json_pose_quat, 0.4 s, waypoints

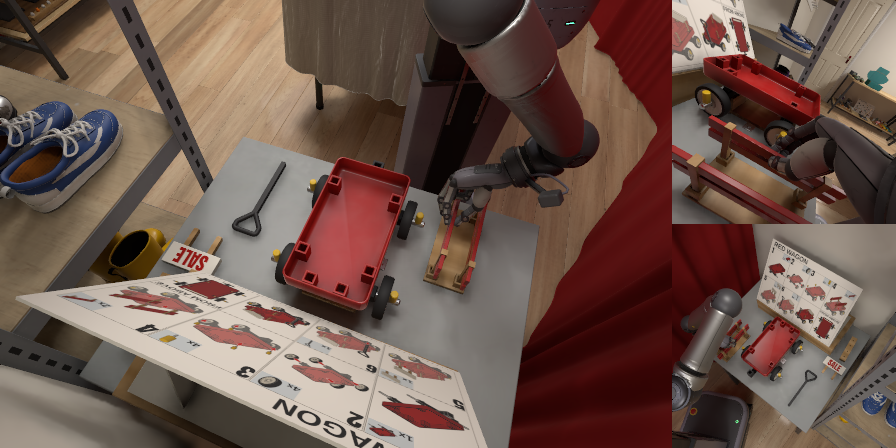R 360 -168 89, 35 -25 -90, -49 -87 5, 1, tips 13 32 104, 20 46 105, 5 46 105, -8 35 48. Base. Camera 693 -387 653, -51 3 -86, 7 100 0
{"arm": {"position": [0.360, -0.168, 0.089], "rotation": [0.079, 0.945, -0.243, 0.206], "gripper": 0.001, "thumb": [0.013, 0.032, 0.104], "index": [0.020, 0.046, 0.105], "middle": [0.005, 0.046, 0.105], "ring": [-0.008, 0.035, 0.048]}, "base": [0.000, 0.000, 0.000]}

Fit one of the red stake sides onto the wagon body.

{"arm": {"position": [0.360, -0.169, 0.124], "gripper": 0.000, "thumb": [0.014, 0.045, 0.099], "index": [0.019, 0.039, 0.103], "middle": [0.005, 0.040, 0.101]}}
